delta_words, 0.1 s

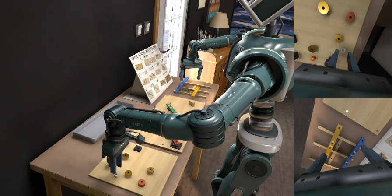R 301 539 1455, -1 100 0, -95 0 -30, 110. L -84 599 678, 0 100 0, -40 0 -92, 28. Base. Camera 642, 2 43 90, 100 -4 0

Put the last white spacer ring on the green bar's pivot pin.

L right 1 down 9 away 1 ccw 1 B500500500
